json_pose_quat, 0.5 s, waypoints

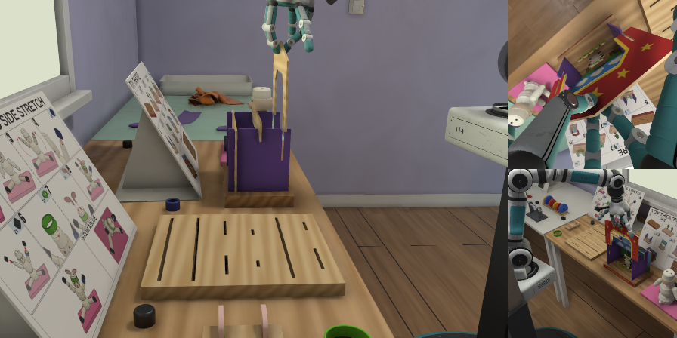R 503 -242 328, 12 -1 -99, 98 -14 13, 3, tips 0 -4 144, 112 -36 129, 7 11 146, -6 11 146, -112 -36 129. Base. Camera 812 851 399, -21 -93 -30, -98 22 2
{"arm": {"position": [0.503, -0.242, 0.328], "rotation": [0.046, 0.753, 0.655, 0.043], "gripper": 0.003, "thumb": [0.000, -0.004, 0.144], "index": [0.112, -0.036, 0.129], "middle": [0.007, 0.011, 0.146], "ring": [-0.006, 0.011, 0.146], "little": [-0.112, -0.036, 0.129]}, "base": [0.000, 0.000, 0.000]}

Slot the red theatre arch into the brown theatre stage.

{"arm": {"position": [0.503, -0.243, 0.244], "rotation": [0.047, 0.753, 0.655, 0.043], "gripper": 0.000, "thumb": [0.000, 0.015, 0.131], "middle": [-0.001, -0.002, 0.137], "ring": [0.001, -0.002, 0.137]}}
